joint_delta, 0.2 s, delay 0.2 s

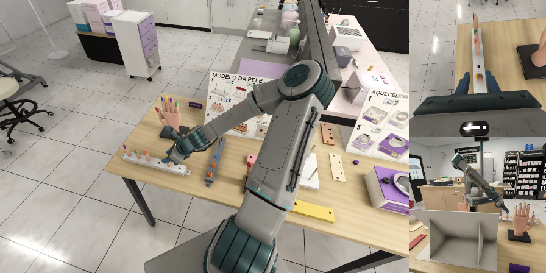R joints 59 55 58 132 42 -9 65, 519 46 93, 45 48 -75, 75 -66 3, 36. Torso joints 591. Base. Head -25 47. Camera -5 116 762, 61 -29 -73, -42 -91 0

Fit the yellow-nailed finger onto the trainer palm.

R500500500500500500500470 B500500500 E500500
